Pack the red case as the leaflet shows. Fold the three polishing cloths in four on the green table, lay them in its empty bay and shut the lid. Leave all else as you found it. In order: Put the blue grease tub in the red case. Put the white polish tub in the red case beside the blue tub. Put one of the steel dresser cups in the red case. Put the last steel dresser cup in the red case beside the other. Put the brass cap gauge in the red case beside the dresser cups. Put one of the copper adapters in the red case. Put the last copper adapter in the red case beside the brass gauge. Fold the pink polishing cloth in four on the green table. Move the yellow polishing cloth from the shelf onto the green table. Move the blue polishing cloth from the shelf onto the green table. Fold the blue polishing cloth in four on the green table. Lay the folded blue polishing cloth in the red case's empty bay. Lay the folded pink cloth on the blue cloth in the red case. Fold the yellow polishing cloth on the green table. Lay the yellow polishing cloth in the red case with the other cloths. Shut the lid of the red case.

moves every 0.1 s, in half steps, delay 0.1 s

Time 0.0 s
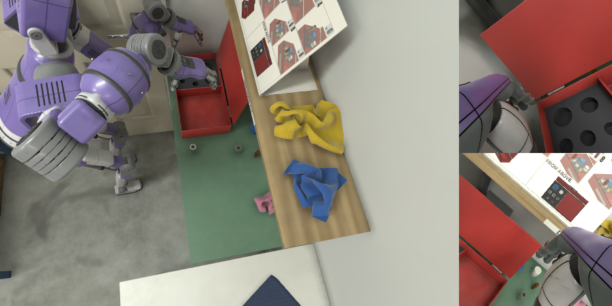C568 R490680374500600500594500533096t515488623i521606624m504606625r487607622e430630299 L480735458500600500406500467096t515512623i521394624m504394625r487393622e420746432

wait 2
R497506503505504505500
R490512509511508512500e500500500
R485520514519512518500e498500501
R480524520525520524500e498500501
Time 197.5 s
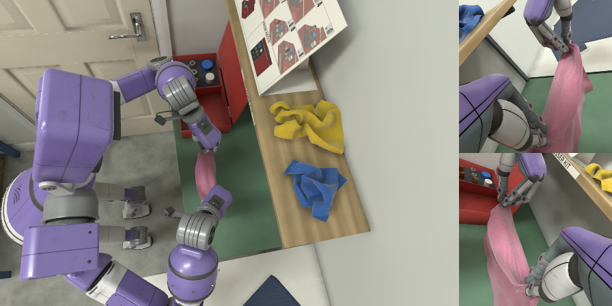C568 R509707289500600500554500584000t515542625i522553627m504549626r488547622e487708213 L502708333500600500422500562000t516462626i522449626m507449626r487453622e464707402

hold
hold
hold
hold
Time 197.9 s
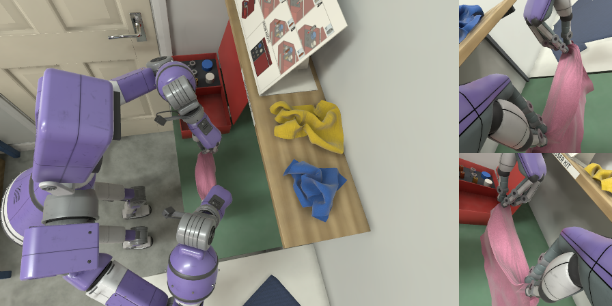C568 R509707289500600500554500584000t515542625i522553627m504549626r488547622e487708213 L502708333500600500422500562000t516462626i522449626m507449626r487453622e464707402

hold
hold
hold
hold
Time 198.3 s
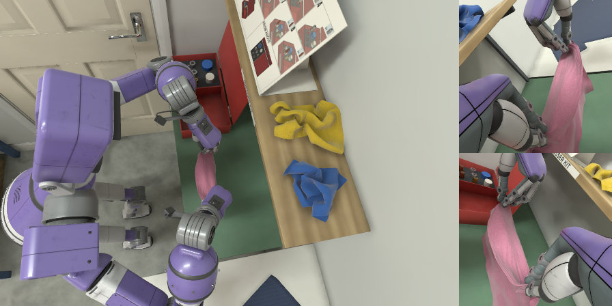C568 R509707289500600500554500584000t515542625i522553627m504549626r488547622e487708213 L502708333500600500422500562000t516462626i522449626m507449626r487453622e464707402

hold
hold
hold
hold
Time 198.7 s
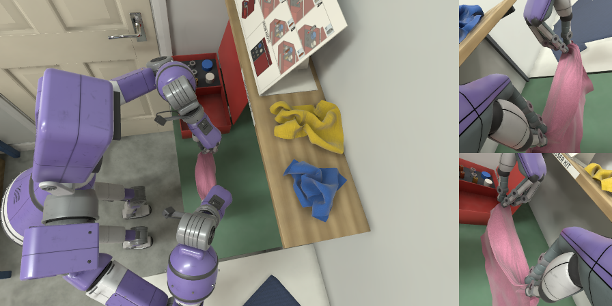C568 R509707289500600500554500584000t515542625i522553627m504549626r488547622e487708213 L502708333500600500422500562000t516462626i522449626m507449626r487453622e464707402

hold
hold
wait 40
R500508500 L498508501
R498520501 L498518499
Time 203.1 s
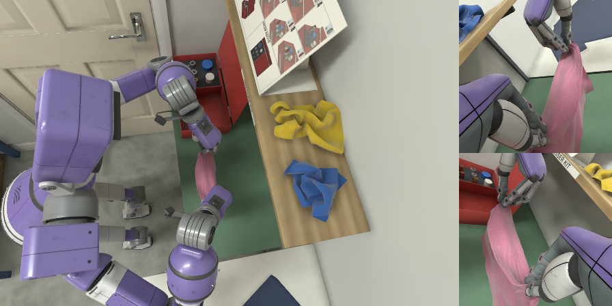C568 R509708289500600500554500584000t515542625i522553627m504549626r488547622e487708213 L502709333500600500422500562000t516462626i522449626m507449626r487453622e463708403

R496534499 L496532499
R493546498 L494544500
R494554500 L492552500
R494558500 L494556500
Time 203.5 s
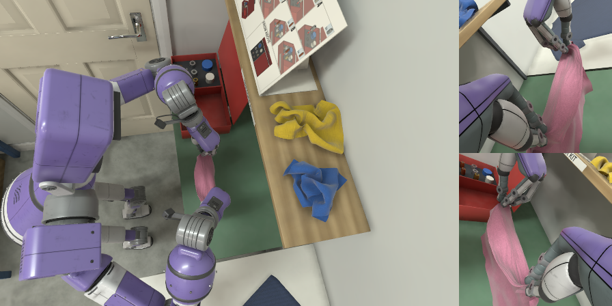C568 R508717289500600500554500584000t515542625i522553627m504549626r488547622e483714210 L500717333500600500422500562000t516462626i522449626m507449626r487453622e459713404

R502554499 L502552501
R513550503 L513548503
R528544505 L526544506
R537540507 L537542507
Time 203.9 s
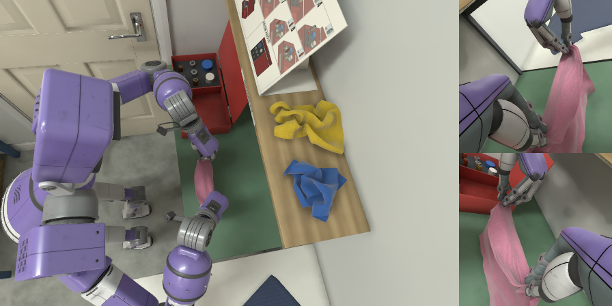C568 R509727289500600500554500584000t515542625i522553627m504549626r488547622e479719209 L502727333499600500422500562000t516462626i522449626m507449626r487453622e455718405

R541540508 L541538508
R543538507 L543538507
R543536507 L544538509
R543538507 L544538509
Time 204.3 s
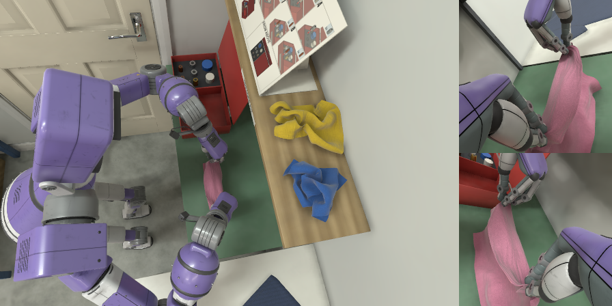C568 R520736291500600500553500585000t515542625i522553627m504549626r488547622e479722211 L512736335499600500422499562000t516462626i522449626m507449626r487453622e454722403

R543538507 L544538509
R543540507 L543538507
R543538507 L543536507
R543536507 L544536509
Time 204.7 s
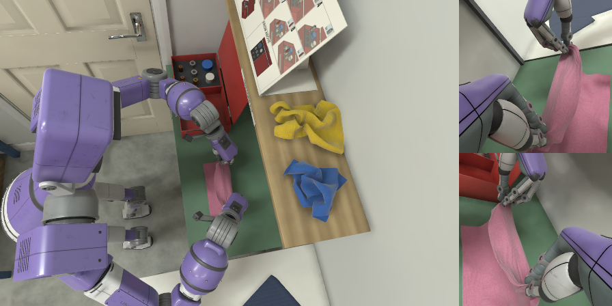C568 R528744292500600500553500585000t515542625i522553627m504549626r488547622e480725215 L521744336499600500422499562000t515462626i522449626m507449626r487453622e455724401

R546534509 L544536509
R546534509 L544536509
R548534508 L548534508
R547532506 L548532508
